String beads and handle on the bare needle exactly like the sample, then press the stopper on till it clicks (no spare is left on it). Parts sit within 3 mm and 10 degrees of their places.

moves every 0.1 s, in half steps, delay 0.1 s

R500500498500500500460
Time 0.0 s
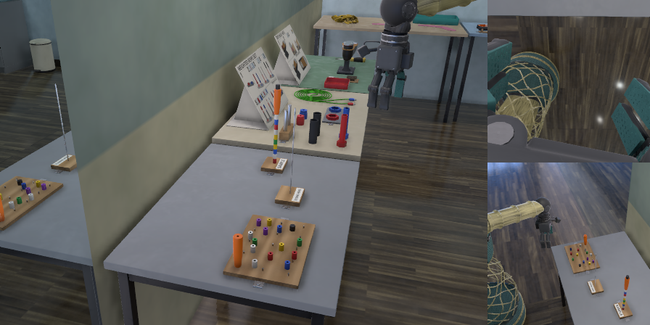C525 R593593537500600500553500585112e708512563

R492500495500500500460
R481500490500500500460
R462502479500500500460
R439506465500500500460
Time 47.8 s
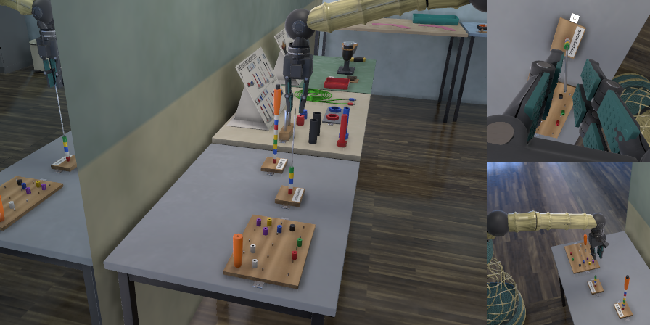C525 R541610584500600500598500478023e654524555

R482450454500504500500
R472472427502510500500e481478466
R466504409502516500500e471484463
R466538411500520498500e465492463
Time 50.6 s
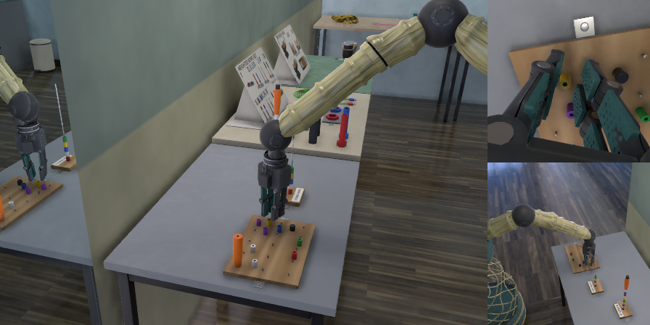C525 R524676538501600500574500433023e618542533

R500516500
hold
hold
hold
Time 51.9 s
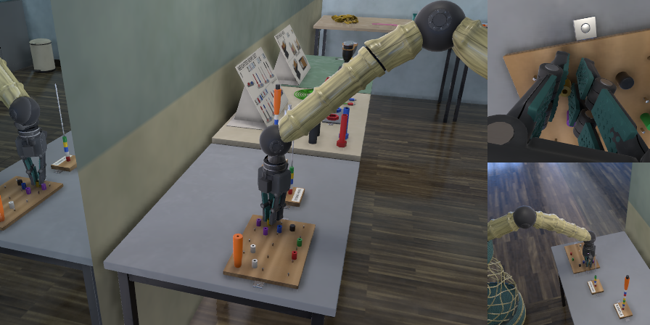C525 R524679538501600500574500433012e617544534

R502422500e528456500
R502402504e534450501
R503396508e538448499
R505392510500502500500e540448499
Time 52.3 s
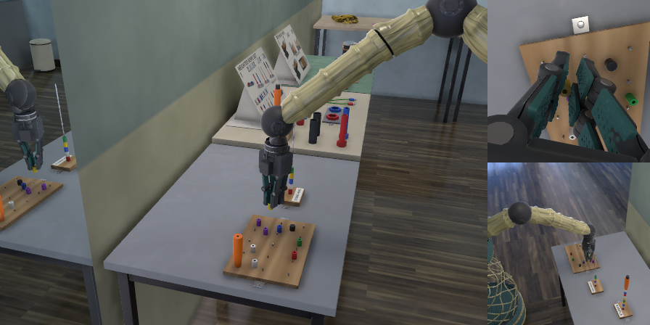C525 R525662538500600500574500433012e623534533

R507394515e540452499
R508396523e540456501
R512398527498502498500e540460505
R513400533e540464505
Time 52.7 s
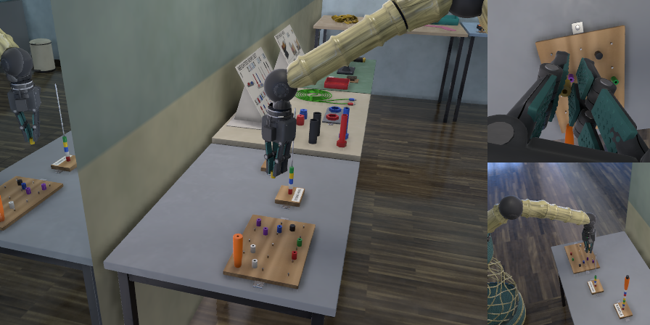C525 R526639542500600501573501432012e632523533

R517402538500502500500e541466508
R520408546e541472512
R522410552e539476513
R527418563500502498500e539482517
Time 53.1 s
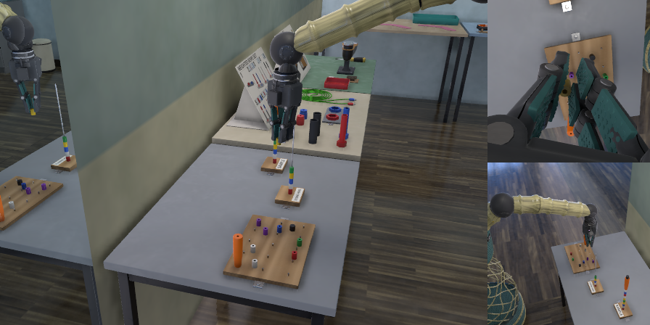C525 R530618550500600500572500431012e641516535

R528426569
R532442575
R533456577500502500500
R532474573e527506531
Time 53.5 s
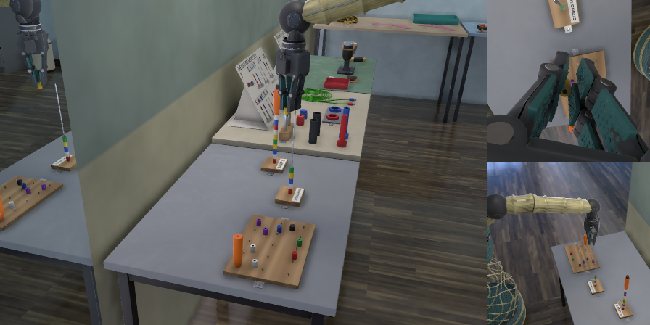C525 R536602565500600500572500430012e649513539

R526486565e521510530
R521498554e514510523
R514502541e509508517
R512502527
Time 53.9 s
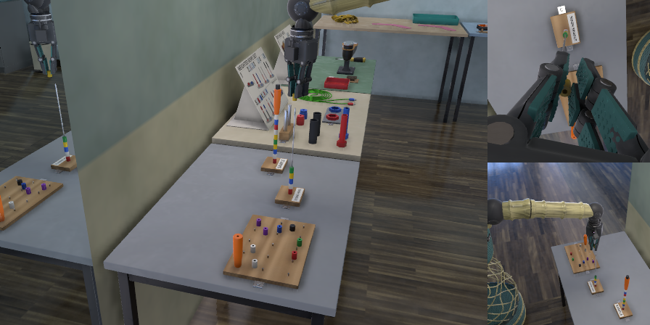C525 R542598579500600499571500430012e654514545

R507502515
R504500504
R500500500
hold
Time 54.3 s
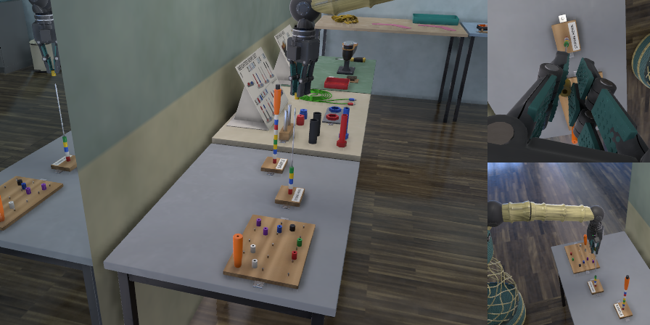C525 R544599584500600500571500430012e655515547

hold
R498508498
R494518495
R494524495
